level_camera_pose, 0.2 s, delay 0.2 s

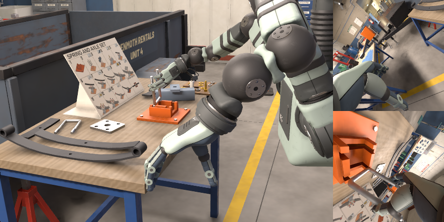R -64 447 1581, -81 42 41, -36 19 -91, 62, tips 14 2 104, 20 81 105, 5 72 105, -8 36 47. L 16 330 582, 0 100 0, 100 0 -10, 81, tips 13 10 103, 18 -89 104, 3 -89 105, -11 -90 102. Base. Camera 1388, -1 34 94, 100 3 0
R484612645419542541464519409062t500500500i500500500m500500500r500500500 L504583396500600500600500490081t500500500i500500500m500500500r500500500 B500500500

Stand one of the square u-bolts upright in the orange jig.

R484614645419542540464518408047t499535495i498476500m500489499
